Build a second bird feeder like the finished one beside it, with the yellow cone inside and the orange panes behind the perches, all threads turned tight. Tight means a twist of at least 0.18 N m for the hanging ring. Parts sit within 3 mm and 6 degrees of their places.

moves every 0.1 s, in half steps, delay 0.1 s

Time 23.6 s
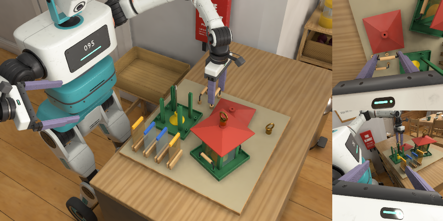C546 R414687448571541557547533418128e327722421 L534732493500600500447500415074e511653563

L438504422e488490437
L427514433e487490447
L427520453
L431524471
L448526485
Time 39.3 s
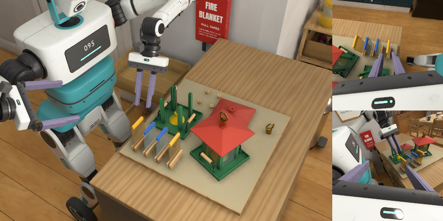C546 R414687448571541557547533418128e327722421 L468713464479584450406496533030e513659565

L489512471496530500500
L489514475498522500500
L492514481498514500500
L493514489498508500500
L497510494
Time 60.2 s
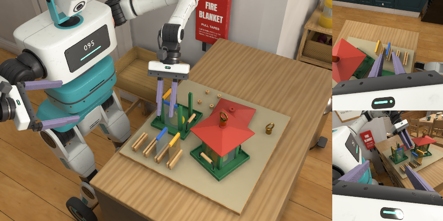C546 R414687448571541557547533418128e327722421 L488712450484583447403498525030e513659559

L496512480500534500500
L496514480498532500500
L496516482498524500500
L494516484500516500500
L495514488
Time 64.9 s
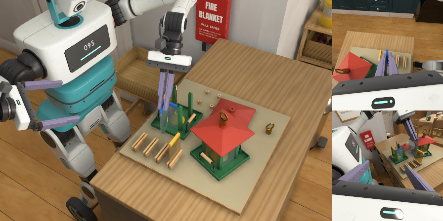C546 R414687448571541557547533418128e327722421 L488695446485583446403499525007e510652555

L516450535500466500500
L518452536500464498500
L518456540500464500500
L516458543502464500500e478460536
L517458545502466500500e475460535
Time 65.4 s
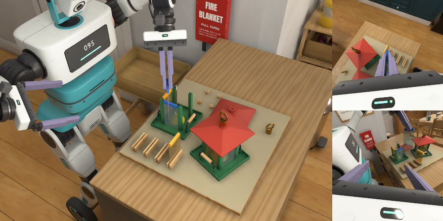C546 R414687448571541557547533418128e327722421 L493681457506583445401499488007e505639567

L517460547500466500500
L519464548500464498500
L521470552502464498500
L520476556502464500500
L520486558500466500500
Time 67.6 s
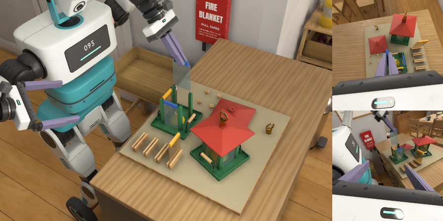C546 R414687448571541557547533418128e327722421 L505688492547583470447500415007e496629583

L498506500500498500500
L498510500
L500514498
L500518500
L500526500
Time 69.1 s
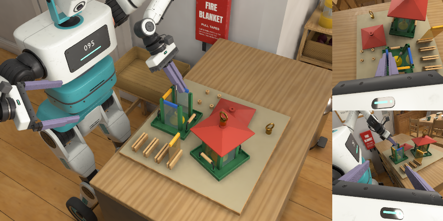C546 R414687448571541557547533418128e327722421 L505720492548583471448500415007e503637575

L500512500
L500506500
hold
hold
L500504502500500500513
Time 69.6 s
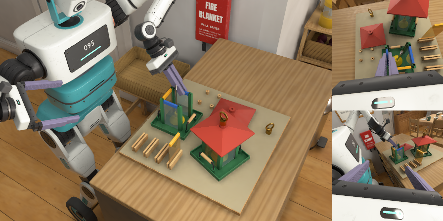C546 R414687448571541557547533418128e327722421 L505722492548583471448500415007e504638573

hold
hold
L500504500
hold
L500500500
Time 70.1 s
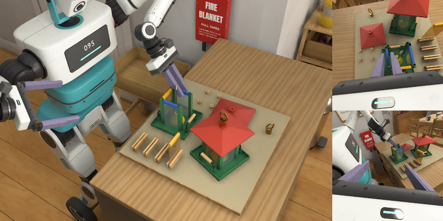C546 R414687448571541557547533418128e327722421 L505723492548583471448500415020e504638573

L498496502
L496492502
L490484505
L485474510
L479464512
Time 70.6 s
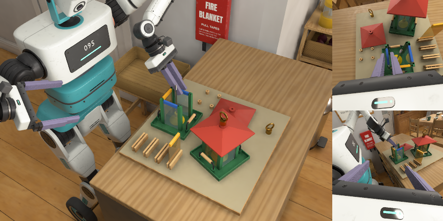C546 R414687448571541557547533418128e327722421 L503720493548583470448500415020e503637575

L475458515
L473456511500504500500
L468458503500510500500e482480520
L465464493502518500503e486482518
L464468482500526502500e491492515
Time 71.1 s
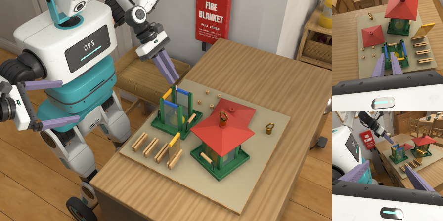C546 R414687448571541557547533418128e327722421 L495708495546583467441500419020e499632580

L465474471500532502500
L470480463500534500500
L473484454500534500500
L481488448500534502500
L488494445500536502500
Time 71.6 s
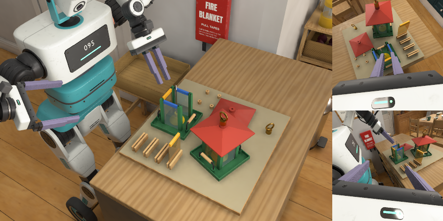C546 R414687448571541557547533418128e327722421 L487703486534583456421500439023e499632580

L492500444498536500503
L497504446498534500500
L501504446498534502500
L505506447498536502505e514524480
L507510449500536500500
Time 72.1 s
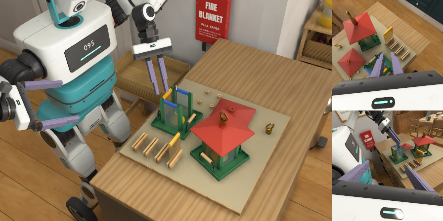C546 R414687448571541557547533418128e327722421 L486704469515583447404498471028e505639574

L507510449500536500500
L509510449498536500500
L513514452498534500500
L513514454498534500500
L515514454498536500503
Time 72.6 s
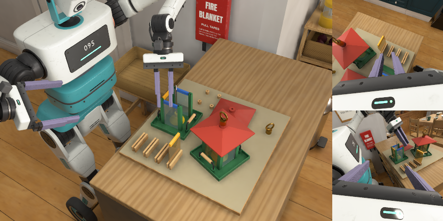C546 R414687448571541557547533418128e327722421 L489707456496583445400498504028e510649566

L516516456500536500500
L518516458500534500500
L520518458500534500500
L522518460498534500500
L522518464498534498500
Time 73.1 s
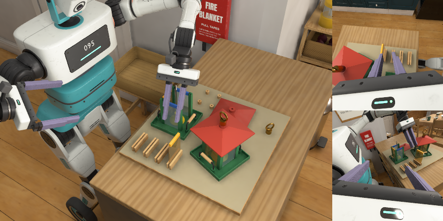C546 R414687448571541557547533418128e327722421 L493711445479583449406497533031e512658556

L519520468498530498500
L511520473498522500500
L506518481500514500500
L503514488
L499510494500502498500
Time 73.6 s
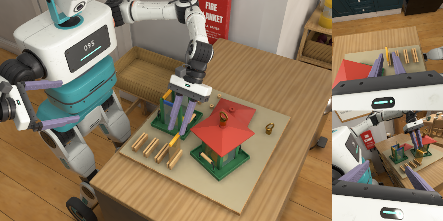C546 R414687448571541557547533418128e327722421 L497717438468583454415497553031e510666543

hold
hold
hold
L500502498
L497506494
L495512490
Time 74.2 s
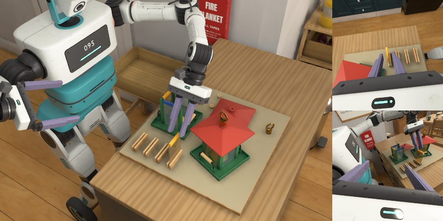C546 R414687448571541557547533418128e327722421 L497717437469583454415498553031e510667542

L495516488
L493520489
L493520489
L493516491
L495512492
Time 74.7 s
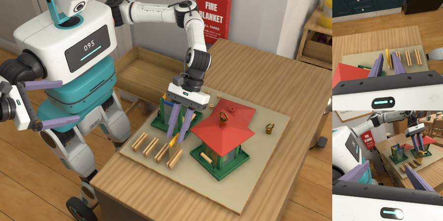C546 R414687448571541557547533418128e327722421 L495722434469583454415497553031e510669540

L498508496
hold
hold
L500500500500500500469
hold
hold
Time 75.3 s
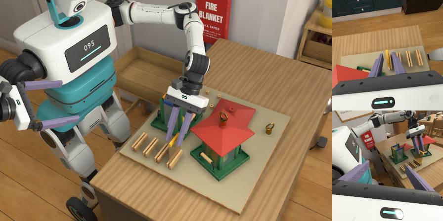C546 R414687448571541557547533418128e327722421 L494723433469583454415498553031e509670539

hold
hold
hold
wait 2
L502492500
L502484500
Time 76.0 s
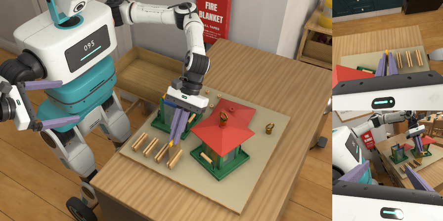C546 R414687448571541557547533418128e327722421 L494723433469583454415497553007e509669539

L500472500
L500460500
L502448500e494470499
L502440502e492464501
L503434514
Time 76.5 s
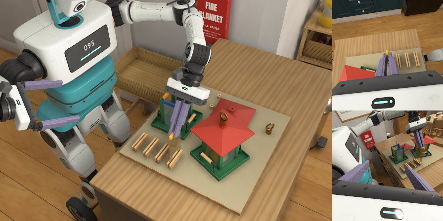C546 R414687448571541557547533418128e327722421 L495711434469583454415498553007e508663539

L507430529
L513430551498500500500
L517436571
L518446583500500500500
L519454589
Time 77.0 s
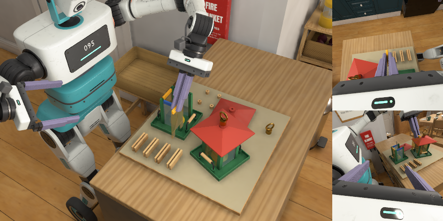C546 R414687448571541557547533418128e327722421 L499694449470583453415499552007e511656553

L519462593500500498500
L522468594
L521478590
L518488577e499502566
L512500555
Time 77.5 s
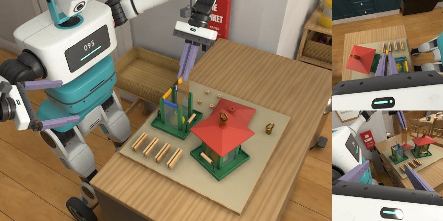C546 R414687448571541557547533418128e327722421 L504686473471583452415500552007e512656575

L508508535
L504512516
L502510504
hold
hold
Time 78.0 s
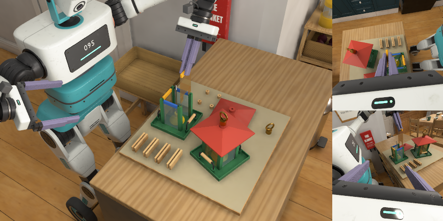C546 R414687448571541557547533418128e327722421 L505688477470583453415500553007e512657579

hold
L500502500
L498504500
L498506500
L500510500500500498500
L500514498
L500518498
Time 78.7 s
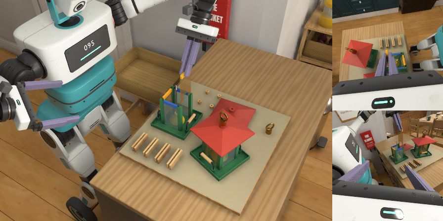C546 R414687448571541557547533418128e327722421 L505690477471583453415500553007e512658579

L500526500
L500538502
L500552500
L500562500
L500568500
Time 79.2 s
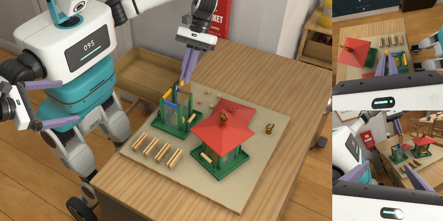C546 R414687448571541557547533418128e327722421 L505700477471583452415501552007e513663582

L500570500e503522508
L500568500
L500562500
L500548500
L500536500
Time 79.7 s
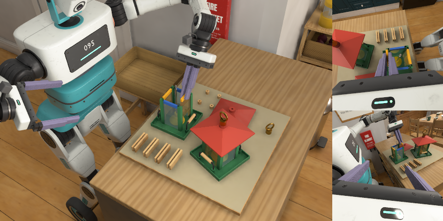C546 R414687448571541557547533418128e327722421 L505718477471583453415500553007e514669583

L500524500
L500514500
hold
hold
hold
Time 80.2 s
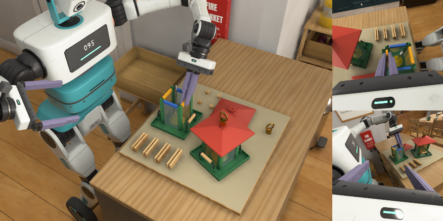C546 R414687448571541557547533418128e327722421 L505722477471583452415500553007e514671584

L500504500502500500513
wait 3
L500500500
hold
L502496502
L502492504
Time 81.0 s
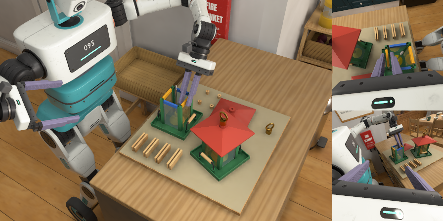C546 R414687448571541557547533418128e327722421 L505723477471583453415500553020e514671583

L505482510
L510472515
L514464521
L517458524500498500500
L521462526500494500503
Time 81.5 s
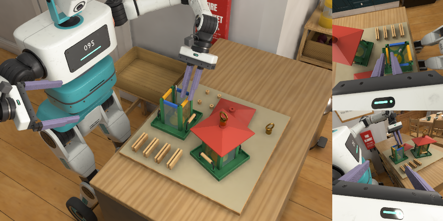C546 R414687448571541557547533418128e327722421 L507716481471583453415500552020e513669587

L526470523500488500500
L532482519500480500507
L538496516500474500500
L542508514500468500504e491498527
L543516512500464500500e489496529
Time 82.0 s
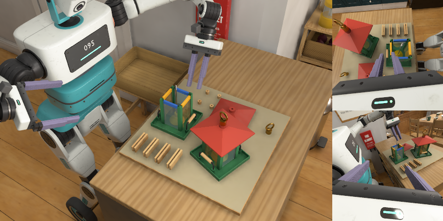C546 R414687448571541557547533418128e327722421 L516711487480583448407500537031e511668594

L543520510500464500505
L543522508500464500500
L541524508500464500505
L541526508500464500500
L541526506500464500504
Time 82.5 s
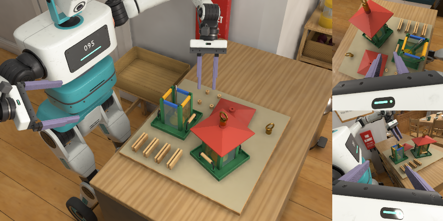C546 R414687448571541557547533418128e327722421 L527716489497583445400500506041e509668598

L541528506500464500500
L539528506500464500503
L539528506500464500500
L539528504500464498500
L536530502500464498500
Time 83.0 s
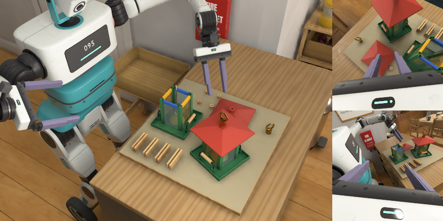C546 R414687448571541557547533418128e327722421 L538723490515583447404500472048e509669599

L536530500500464500500e506496483
L534530501500466500500e508498479
L530528499500470500500e508500479
L524528498500476500500
L519524494500484500500
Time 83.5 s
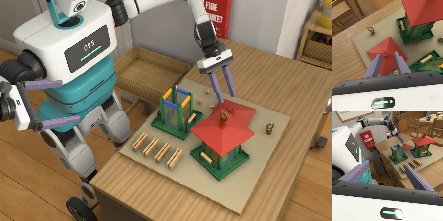C546 R414687448571541557547533418128e327722421 L547732491531583454418500443048e511669595

L514518495
L506510495500498500500
hold
hold
L500500500
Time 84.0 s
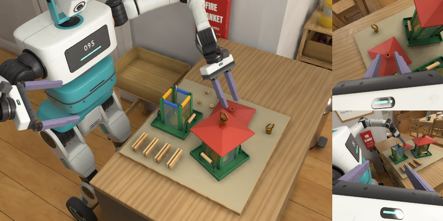C546 R414687448571541557547533418128e327722421 L550736489535583457422500437048e512670592

hold
L502502500
L502504498
L504508496
L505514491500500498500
L507518489
L509518489
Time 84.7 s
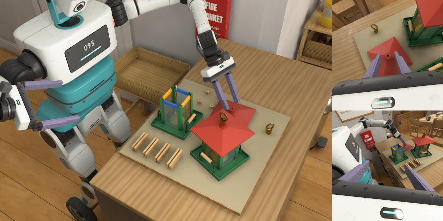C546 R414687448571541557547533418128e327722421 L551739488535583457422500437048e513671590

L509516491
L505514493
L504508496
L502504498
hold
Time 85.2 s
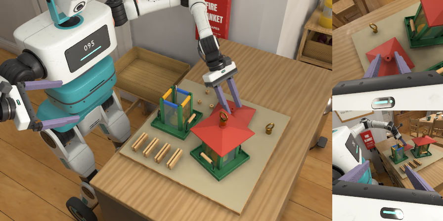C546 R414687448571541557547533418128e327722421 L553742486535583457422501437048e513673588

hold
L500500500498500500460
L500500500498500500460
L500500500500500500460
hold
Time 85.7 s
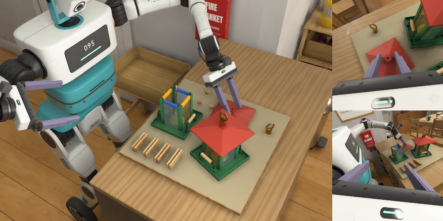C546 R414687448571541557547533418128e327722421 L553742486535583456422500437034e513673588

L500498500500500500466
hold
hold
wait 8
L500492500
L500484500
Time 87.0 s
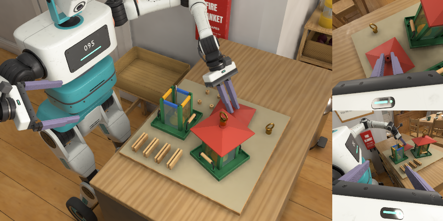C546 R414687448571541557547533418128e327722421 L553742486535583456422500437022e513673588

L500470500
L502456500
L504438502e496470500
L504424502e494466503
L500412500500502500500
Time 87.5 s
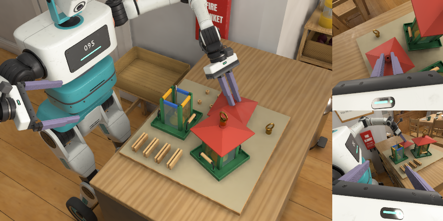C546 R414687448571541557547533418128e327722421 L553728486535583456422500437022e512667589

L490410499
L474410497500502500500
L457416496
L441424496500502500500
L431432495500502500500
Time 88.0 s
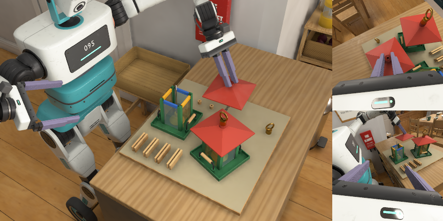C546 R414687448571541557547533418128e327722421 L546706486534583456421500439022e511661589

L423442494500502500500e490464497
L417450494500502500500
L411456495500502500500
L407464493
L407476491500502502500
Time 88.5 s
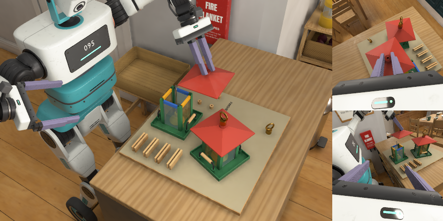C546 R414687448571541557547533418128e327722421 L521691484534583455420500440022e508650588

L407484491
L415494495500502500500e490470483
L427506495
L449512497500502500500
L472514499
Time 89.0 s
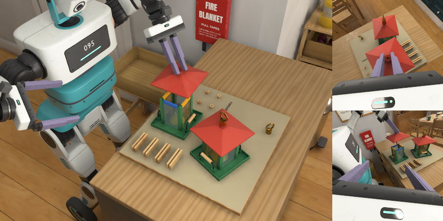C546 R414687448571541557547533418128e327722421 L501691483534583455419501441022e506644582

L488512499500502502500
L498510498
hold
hold
hold
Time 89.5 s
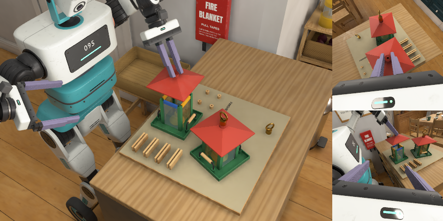C546 R414687448571541557547533418128e327722421 L499693483533583454419500442022e506644582

L500500502
L500502502
L498506500
L498508500
L500512500
L500516500500500498500
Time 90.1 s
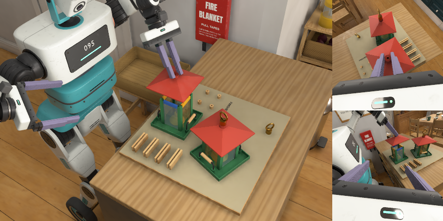C546 R414687448571541557547533418128e327722421 L499695483533583455419500442022e507645582

L500522500
L500530500
L500540500
L500546500
L498542500
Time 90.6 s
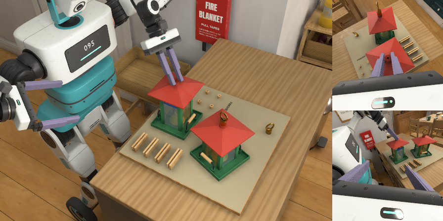C546 R414687448571541557547533418128e327722421 L499704483533583454419501442022e509649581

L498532500e504508500
L500520500e500500498
L500512500
hold
hold
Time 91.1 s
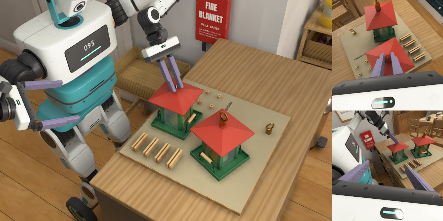C546 R414687448571541557547533418128e327722421 L499710483533582454419500442022e509650581

L500502502500500500520
hold
hold
L500502500
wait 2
R502500500 L500498500
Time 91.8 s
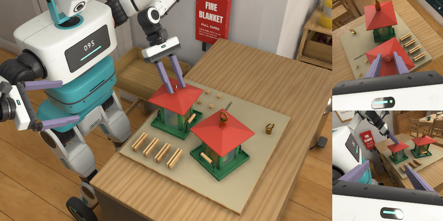C546 R414687448571541557547533418128e327722421 L499710483533582454419500442042e509650581

R508504503500498500500 L498494502
R521512504498496498496 L495488507
R539522508496492496500 L491478513
R558530512493490495493 L488470517
R574536517493486493500 L488462521
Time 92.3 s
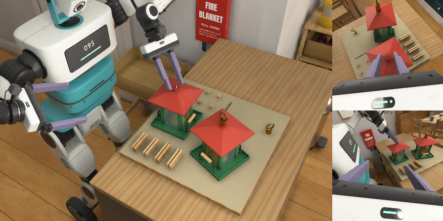C546 R421691449569541560551530420128e327721420 L497706485533582454419500442042e509649582

R584540518493484491490 L490460523
R586544515491486491500 L506470518500502500500
R584546514491486491496e551486463 L527484511500504500503
R586544515491486491500e577510468 L553500505500506500500
R588544517491486491497e596528478 L576516496498508500505
